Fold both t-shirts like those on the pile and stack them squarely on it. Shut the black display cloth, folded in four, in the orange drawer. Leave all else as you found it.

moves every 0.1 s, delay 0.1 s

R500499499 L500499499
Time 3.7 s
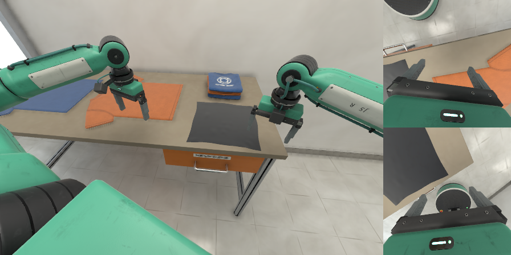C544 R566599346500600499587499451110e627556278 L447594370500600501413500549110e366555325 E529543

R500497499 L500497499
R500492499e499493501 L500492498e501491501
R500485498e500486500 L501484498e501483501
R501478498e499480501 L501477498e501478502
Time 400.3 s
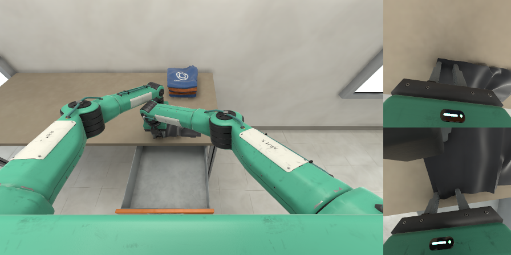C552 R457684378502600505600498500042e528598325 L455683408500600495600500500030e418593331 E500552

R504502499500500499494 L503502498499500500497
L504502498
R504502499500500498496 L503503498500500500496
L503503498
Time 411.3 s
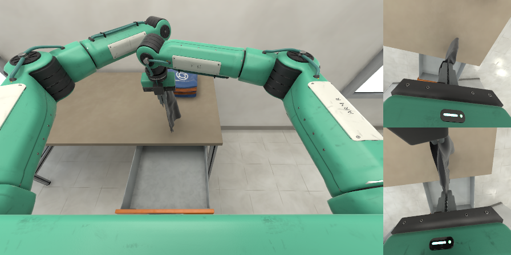C553 R473613370500599511600500505003e562560339 L472613400501600490600500505002e410559335 E500552

R497498485 L497498485499501500500
R497498484 L497498484
R497499482 L497499482
R496499480 L496499481e488499496
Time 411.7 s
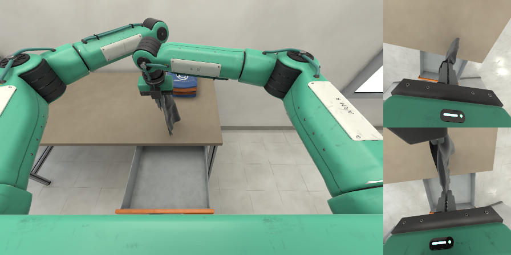C553 R472612364500599511600500505003e562560339 L470612394501599489600500504002e405560333 E500552

R495499479 L495499480e486499495
R495499478500501500500 L495498479e486500494
R495499477 L495499477e486502494
R494498476 L494499476500501501500e485500492
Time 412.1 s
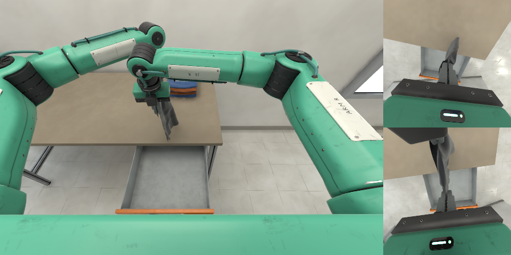C553 R469613356500599511600500504003e561560339 L468613386501599489600500504002e398559331 E500552

R493499476 L493499476
R493500476 L492499477
R492500476499501501500 L492500476
R491501475 L492501476499500500500
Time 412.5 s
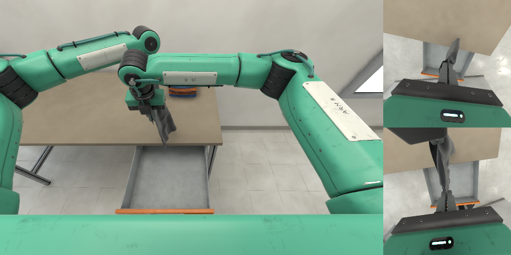C553 R466612347500599511600500504003e559560339 L465612376500599490600500503002e391559327 E500552

R491502475 L491502476
R491502476 L490502476499501500500
R490502476 L490502476
R489503476499500500500 L490502477
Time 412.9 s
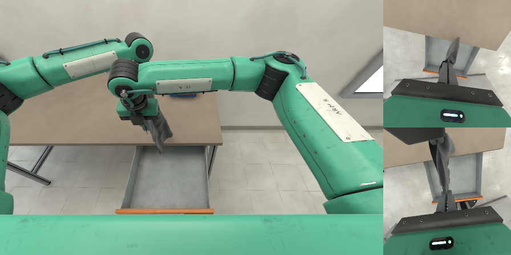C553 R461613337499599510600501503003e555561338 L460614367500599489600500502002e383561322 E500552

R489504477 L489503478e485501489
R489504477 L489504478e484500488
R490504478 L489505479
R490505479499501500500 L490505479499501500500
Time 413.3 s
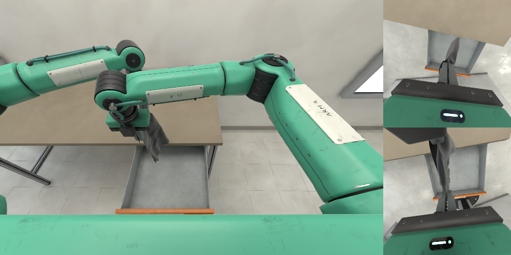C553 R457615329499600509600500503003e549562338 L456615359500599489600500502002e376561317 E500552

R489505480 L490504480
R489506480 L490505481
R489507481 L489507482
R489508481 L489509481
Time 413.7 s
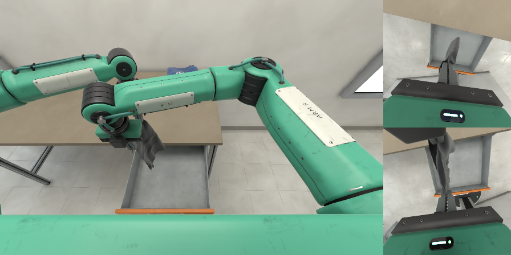C553 R451618320500600509600500502003e542563337 L451618350500599488600500501002e370562312 E500552

R489510482 L489510482
R488512482499501500500 L489512483
R488515483 L489514483499501500500
R488516483 L488516483
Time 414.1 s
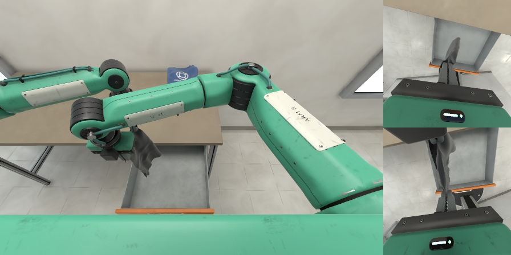C552 R446623313500600508600500501003e536566335 L446623343500599487600500501002e365564307 E500552

R489516484 L489516484e488502486
R489516484e486514493 L490516485e489504487
R491516486 L491515487e491505488
R492516488499501500500 L492516488500501500500
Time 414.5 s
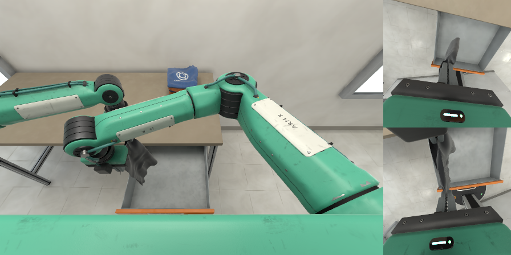C552 R441630307500600508600500501003e529571332 L441631337500599487600500501002e360567301 E500552

R493514490 L493515490
R494513491 L494513491
R495513491 L494513492
R495512492 L495513492
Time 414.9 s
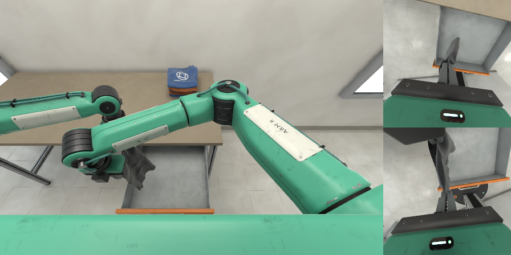C552 R438637303500600507600500500003e525575330 L438637333500599487600500500002e357569297 E500552

R496511493 L496511493
R497511494 L497510494
R497510495 L498510495
R498509495 L498509496
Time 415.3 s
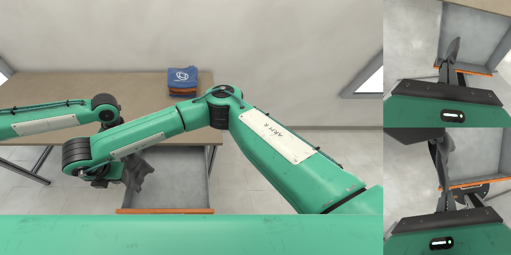C552 R436642301500600507600500500003e523578329 L436642331500599487600500500002e356571294 E500552

R498508496 L498507497
R499506497 L499506496
R499505497 L499506497
R500505497 L499505497
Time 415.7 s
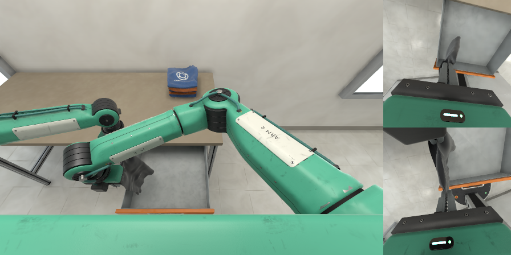C552 R435646300500600507600500501003e521580327 L435646329500599487600500500002e355572293 E500552

R500505497 L499505498
R499505497 L500504498
L500502498
hold
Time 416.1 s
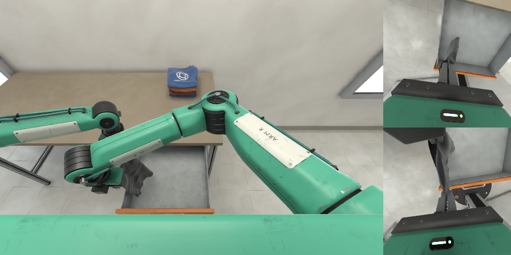C552 R434648299500600507600500501003e520581327 L434648329500599487600500500002e355573292 E500552

L501499499
hold
hold
hold
hold
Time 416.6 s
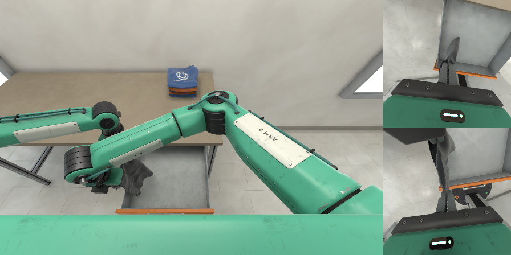C552 R434648299500600507600500501003e520581327 L434648329500599487600500500002e355573292 E500552

L501499500
hold
hold
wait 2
R503501499499500500500 L502501499
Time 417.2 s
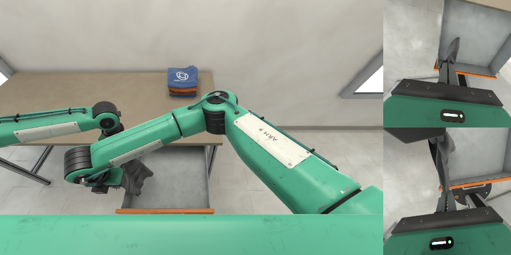C552 R434648299500600507600500501003e520581327 L434648329500599487600500500002e355573292 E500552

R504502499 L504502499
R505504499 L505504500
R506505500 L506505500
R508506500 L508506500
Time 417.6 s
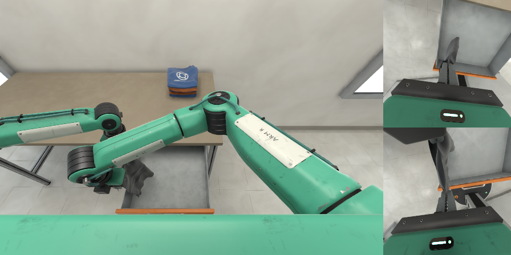C552 R435650299500600506600500501003e521582327 L435650329500599487600500500002e355574293 E500552

R510507499499500500500 L510507500
R512509499 L512508500501500500500
R514510499 L514509499
R516508500 L516508499
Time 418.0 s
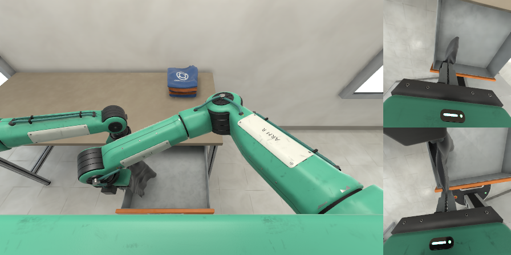C552 R439653299500600505600500501003e524583328 L439653329500599487600500500002e358576296 E500552

R517506499 L517506499e511505513
R518505500 L517505500501500501500e512504514
R518505499 L518504500e512504514
R518505499 L518504499
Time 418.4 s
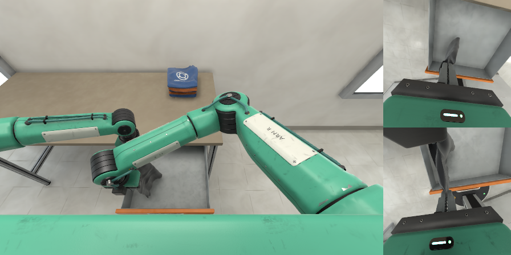C552 R446656299500600505600500501003e530585330 L446657329500599488600500500002e362579301 E500552

R518505499 L518504500
R518504500 L518505500
R518505500 L519505500
R519505499 L519505499
